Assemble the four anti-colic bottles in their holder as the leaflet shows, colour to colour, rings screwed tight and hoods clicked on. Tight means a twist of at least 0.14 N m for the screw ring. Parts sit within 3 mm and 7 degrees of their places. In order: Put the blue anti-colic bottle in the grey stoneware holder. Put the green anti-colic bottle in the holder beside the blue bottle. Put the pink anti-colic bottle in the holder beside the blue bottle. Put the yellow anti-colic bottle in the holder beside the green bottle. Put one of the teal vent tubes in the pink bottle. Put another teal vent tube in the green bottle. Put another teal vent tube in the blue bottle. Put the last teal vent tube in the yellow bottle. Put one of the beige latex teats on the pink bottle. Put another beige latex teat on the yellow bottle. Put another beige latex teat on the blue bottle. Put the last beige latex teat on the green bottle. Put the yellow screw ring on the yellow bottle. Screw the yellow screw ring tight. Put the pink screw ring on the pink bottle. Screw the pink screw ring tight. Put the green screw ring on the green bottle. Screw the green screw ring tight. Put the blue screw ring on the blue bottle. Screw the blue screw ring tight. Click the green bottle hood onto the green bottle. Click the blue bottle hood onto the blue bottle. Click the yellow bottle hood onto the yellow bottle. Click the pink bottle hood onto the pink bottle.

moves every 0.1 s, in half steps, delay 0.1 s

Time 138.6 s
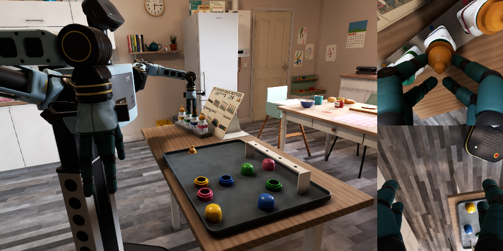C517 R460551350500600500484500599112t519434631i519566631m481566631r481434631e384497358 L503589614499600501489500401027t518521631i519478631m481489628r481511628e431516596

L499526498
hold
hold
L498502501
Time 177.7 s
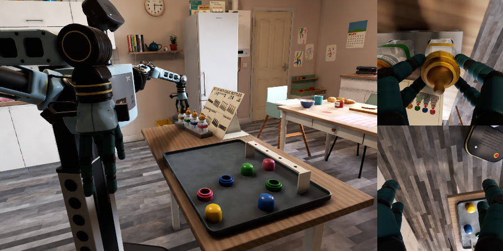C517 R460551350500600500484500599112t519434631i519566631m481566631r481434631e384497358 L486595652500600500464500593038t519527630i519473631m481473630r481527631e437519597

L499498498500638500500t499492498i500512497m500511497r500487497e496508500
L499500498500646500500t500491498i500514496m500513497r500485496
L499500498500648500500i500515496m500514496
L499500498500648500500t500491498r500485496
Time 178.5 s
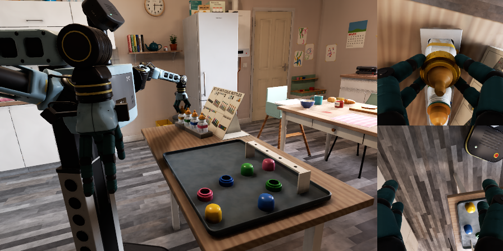C517 R460551350500600500484500599112t519434631i519566631m481566631r481434631e384497358 L486596652499600500595501532037t519527630i519473631m481473630r481527631e436521597

L499500498499648498500
L499500498500648500500
L499500498500648500500
L499500498500650500500e493510500
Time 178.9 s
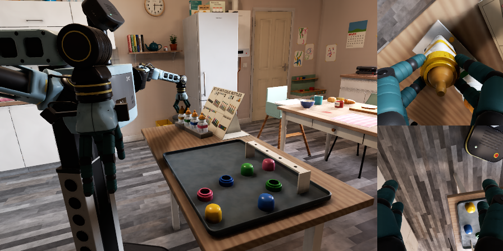C517 R460551350500600500484500599112t519434631i519566631m481566631r481434631e384497358 L486596652500600500587500451037t519527630i519473631m481473630r481527631e436521597

L499500498499650498500
L499498498499644498500
L499498498499622498500
L499500498499594498500
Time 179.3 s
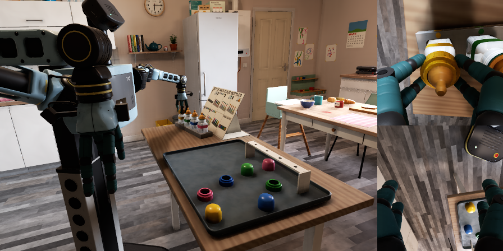C517 R460551350500600500484500599112t519434631i519566631m481566631r481434631e384497358 L486596652500600500522500403037t519526630i519473631m481474630r481527631e435522597

L499500498500558500500t499493499i500512497m500511498r500487497
L499498498500530500500t499492498i500514496m500513497r500486496
Lt499491498i500515496r500485496
Lm500514497
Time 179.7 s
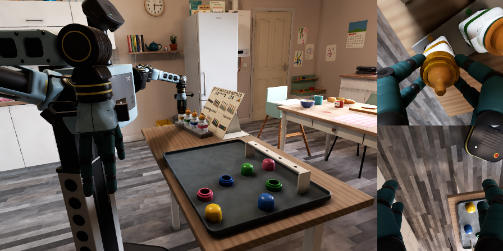C517 R460551350500600500484500599112t519434631i519566631m481566631r481434631e384497358 L486596652500600500490500401037t519526630i519473631m481473630r481527631e435522597

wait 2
Lt500496499i500508498m500507498r500492498
Lt500499500i500499500m500500499r500501500
Lt500502500i500498500m500498500r500502500
Lt500504500i500496500m500496500r500504500
Lt500508500i500494500m500493500r500507500
Lt499508500i500494500m500493500
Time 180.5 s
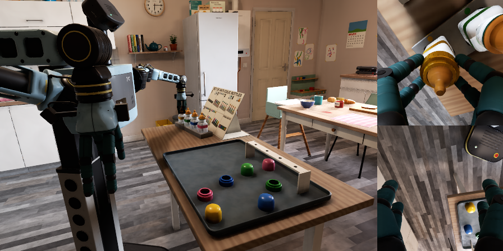C517 R460551350500600500484500599112t519434631i519566631m481566631r481434631e384497358 L486596652500600500489500401044t519529631i519470631m481470630r481530631e435522597

Lt499505500i500496500
Lt500501500m500498500
L499486498
L499464498
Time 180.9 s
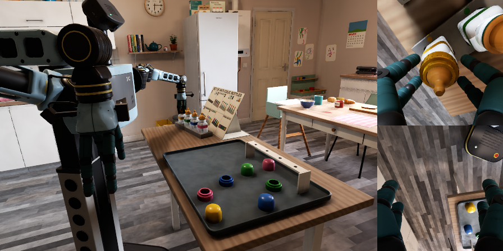C517 R460551350500600500484500599112t519434631i519566631m481566631r481434631e384497358 L486596652500600500489500401054t519535631i519465631m481465630r481535631e435522597

L498438489500502500500
L496418472
L494416439500506500500e440480493
L491430401500510500500
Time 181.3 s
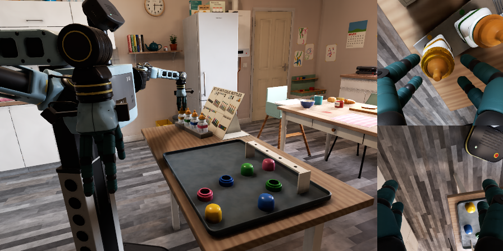C517 R460551350500600499484501599112t519434631i519566631m481566631r481434631e384497358 L486586649500600500488500401054t519535631i519465631m481465630r481535631e429519596

L489454370500514500500
L486476353498516501500
L486492344497518502500e425488474
L485502340496520500500
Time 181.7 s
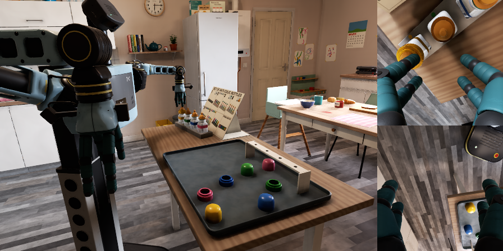C517 R460551350500600499484501599112t519434631i519566631m481566631r481434631e384497358 L484579629501600502480502402054t519535631i519465631m481465630r481535631e415515593

L488508340496518500500
L489510345496516500500
L489514365496514500500e469494483
L491522397e481504490
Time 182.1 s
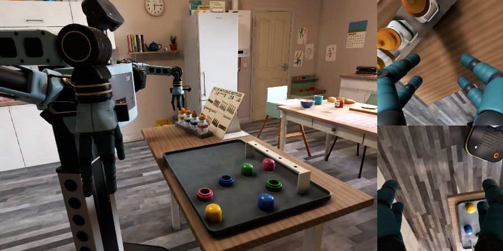C517 R460551350500600499484501599112t519434631i519566631m481566631r481434631e384497358 L482580604501600501471502404054t519535631i519465631m481465630r481535631e407514589

L494524434496506500500e491506496
L498518464
hold
hold
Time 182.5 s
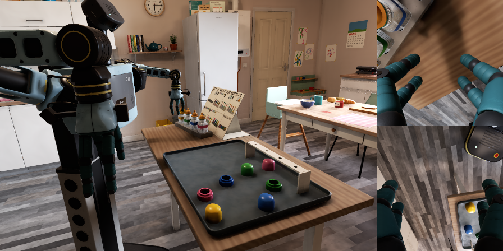C517 R460551350500600500484500599112t519434631i519566631m481566631r481434631e384497358 L481583594501600500467500405054t519535631i519465631m481465630r481535631e406514588

hold
L499498498500500500500
hold
B501500500
B507497500
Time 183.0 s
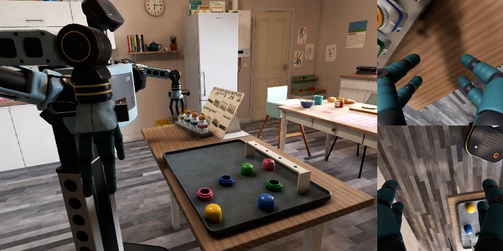C517 R460551350500600500484500599112t519434631i519566631m481566631r481434631e384497358 L481583593501600500467500406054t519535631i519465631m481465630r481535631e406514588

B518491500
L505500497 B531484500
B542479500
B550475501
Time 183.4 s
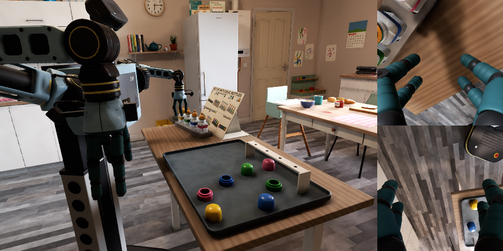C517 R470551342501600499484501599112t519434631i519566631m481566631r481434631e395497349 L491583585501600499467500406054t519535631i519465631m481465630r481535631e417514580

B553474501
B553474500
B549475500
B542479500
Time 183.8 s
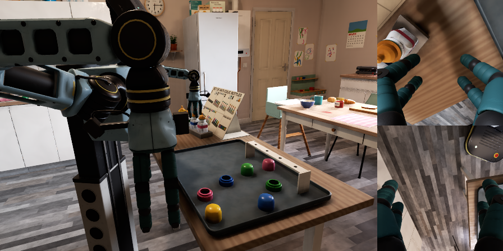C517 R492552326500600500484500599112t519434631i519566631m481566631r481434631e415497334 L512583569500600500467500405054t519535631i519465631m481465630r481535631e436514565

B533484500
B521490500
hold
hold
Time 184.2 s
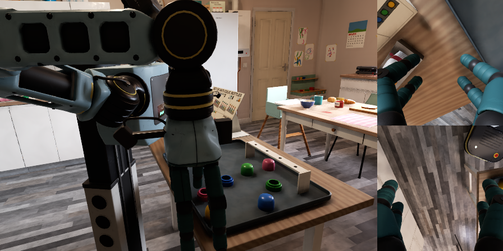C517 R501552319500600500484500599112t519434631i519566631m481566631r481434631e423497328 L521583562500600500467500405054t519535631i519465631m481465630r481535631e445514558

hold
hold
hold
hold
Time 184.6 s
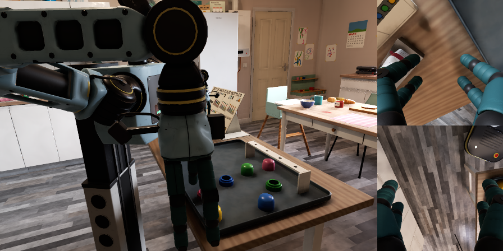C517 R499551320500600500484501599112t519434631i519566631m481566631r481434631e424497328 L520583564501600500467500405054t519535631i519465631m481465630r481535631e445514559

hold
hold
L497496502
L498474501
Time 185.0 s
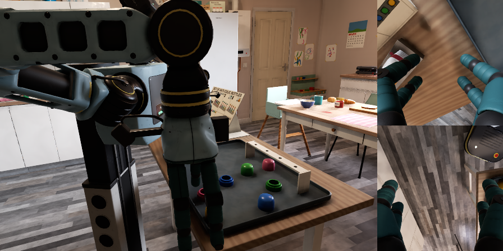C517 R499551320500600500484500599112t519434631i519566631m481566631r481434631e424497328 L520583563501600500467500405054t519535631i519465631m481465630r481535631e445514559

L500446500500498500500
L501406497500496500500
L504376491500494500500e499494498
L513366467500494500500
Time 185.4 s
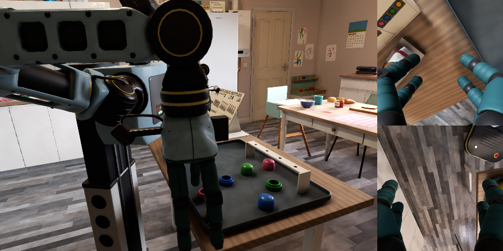C517 R500551320500600500484500599112t519434631i519566631m481566631r481434631e424497328 L520570563501600500469500405054t519535631i519465631m481465630r481535631e444513558

L525374435498494501500
L536402398499492503500
L543430371499492503500
L545458354498492501500
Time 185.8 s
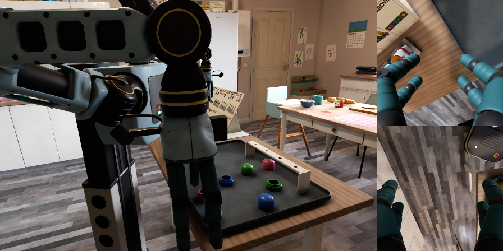C517 R499551320500600500484501599112t519434631i519566631m481566631r481434631e424497328 L525552549501600501473501404054t519535631i519465631m481465630r481535631e451511561

L541476344498490501500e611506535
L535490337497490499500e629516531
L528498333497490499500e651528525
L518504332497490499500e677546510
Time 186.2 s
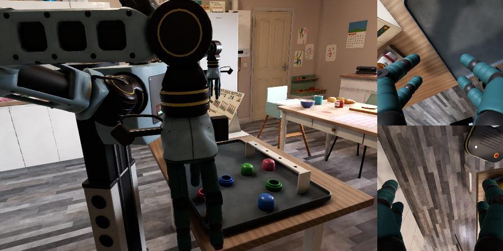C517 R500551320500600499484501599112t519434631i519566631m481566631r481434631e424497328 L531549524500600501478501402054t519535631i519465631m481465630r481535631e471513566

L511506332497488499500
L503506330496488500500
L494504330496488500500e722578420
L485502331496488500500e699540393
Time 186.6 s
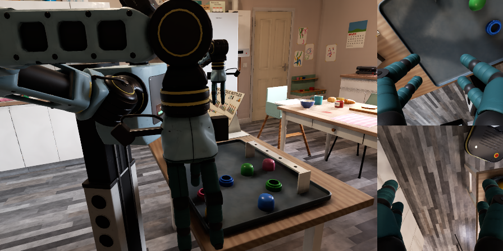C517 R500551320500600499484501599112t519434631i519566631m481566631r481434631e424497328 L533550496500600501484501401054t519535631i519465631m481465630r481535631e506525561

L476502331497490499500e670494383
L465502333499490498500e638454376
L456502336500490500500e613420367
L449506340500488500500e593416361
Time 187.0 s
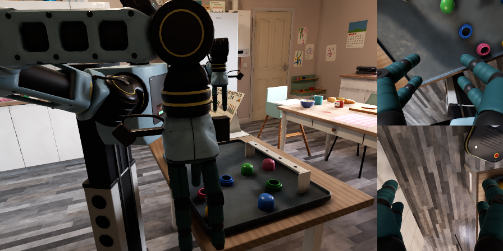C517 R500551320500600499484501599112t519434631i519566631m481566631r481434631e423497328 L528551469500600501490501401054t519535631i519465631m481465630r481535631e531521540

L445512345498488501500e575430350
L438522349497488499500
L433536354496488500500
L432560366496490500500
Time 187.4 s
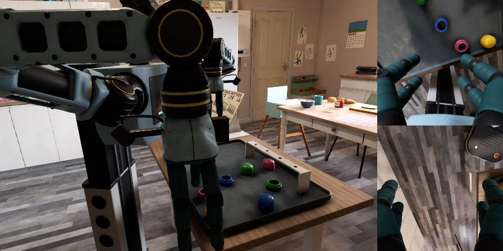C517 R500552320500600500484500599112t519434631i519566631m481566631r481434631e423497328 L519554444500600502497502400054t519535631i519465631m481465630r481535631e543512514

L436586387496490500500
L452618421496490500500
L471642454496490500500
L484658481496492500500
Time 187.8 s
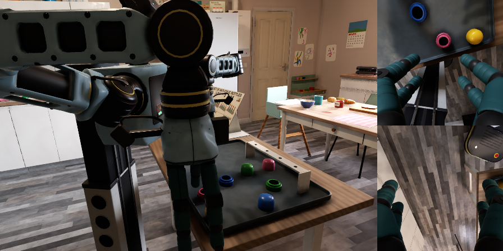C517 R500552319500600500484500599112t519434631i519566631m481566631r481434631e423497328 L511571428500600502502502400054t519535631i519465631m481465630r481535631e545517496

L493664495496492500500
L496662500497494499500
L497656502497494499500
L495632503
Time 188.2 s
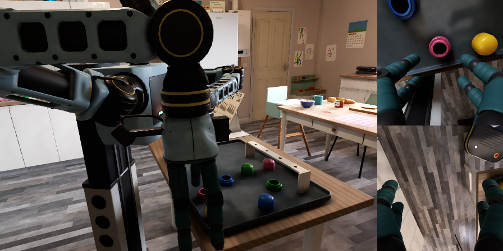C517 R500551320500600500484500599112t519434631i519566631m481566631r481434631e423497328 L510597427499600501506501400054t519535631i519465631m481465630r481535631e545529493

L498602504
L499562505
L499532505
hold
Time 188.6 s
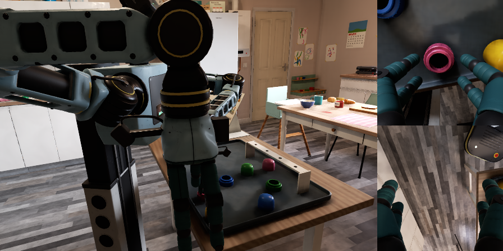C517 R500551320500600500484500599112t519434631i519566631m481566631r481434631e423497328 L510610427500600500507500400054t519535631i519465631m481465630r481535631e545535493

hold
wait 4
L500500504
hold
hold
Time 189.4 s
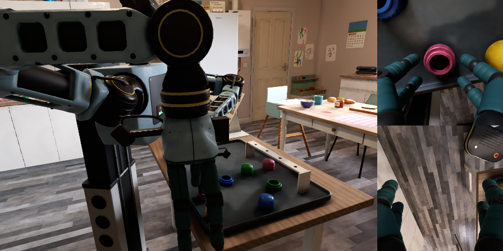C517 R500552320500600500484500599112t519434631i519566631m481566631r481434631e423497328 L510611427500600500507500400054t519535631i519465631m481465630r481535631e545536493

hold
L498522504
L497542502
L497550502501500497500
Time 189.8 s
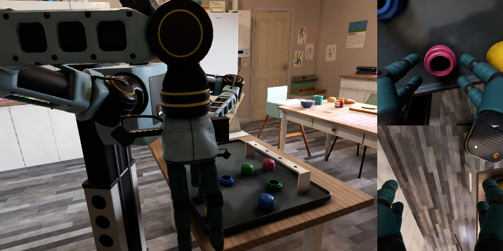C517 R500552320500600500484500599112t519434631i519566631m481566631r481434631e423497328 L510613428500600500507500400054t519535631i519465631m481465630r481535631e544537493

L498542504
L498526504
hold
hold
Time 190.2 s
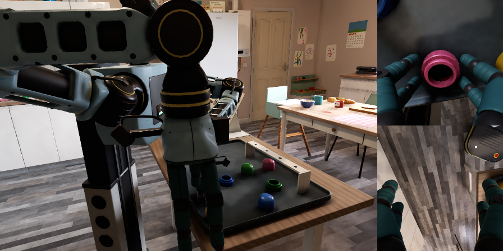C517 R500552320500600500484500599112t519434631i519566631m481566631r481434631e423497328 L510619428501600500507500400054t519535631i519465631m481465630r481535631e544540492

Lt500494500i500506500m500506500r500494500
Lt500488500i500512500m500512500r500488500
L498500501t500488500i500512500r500488500
Lt500489500i500512500m500511500r500488500
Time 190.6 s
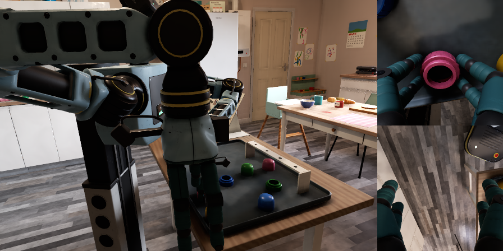C517 R500552320500600500484500599112t519434631i519566631m481566631r481434631e423497328 L510619428501600500507500400039t519527631i519472631m481471631r481528631e544540492

Lt500499499i500503499m500504499r500497499
Lt500495498i500510497m500510497r500491497
Lt500491497i500517495m500517495r500485495
hold
hold
Lm500515496
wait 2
L499474503500498500500
L499442503500494500500e507466505
